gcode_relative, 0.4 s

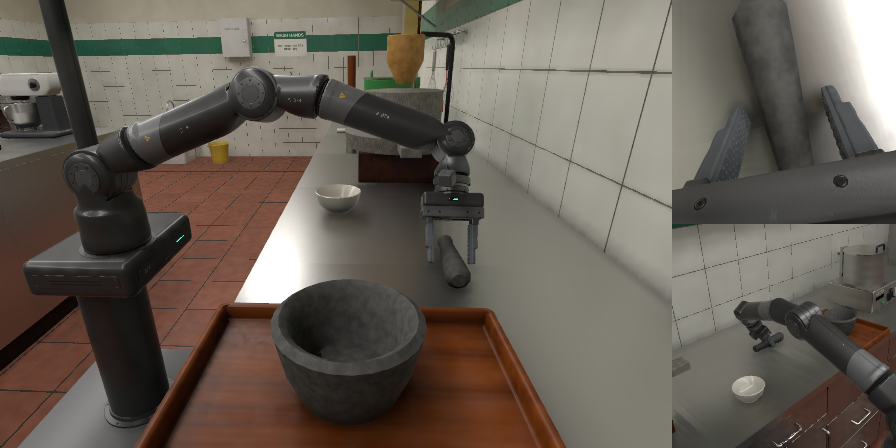R 820 -176 881, -3 -50 -87, -100 6 0, 64. Camera 649 -848 1219, -6 92 -37, 100 6 -2

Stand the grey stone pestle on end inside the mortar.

G91 G1 X-0.7 Y-1.2 Z-0.9 A0.0 B0.0 C0.0 S23.7
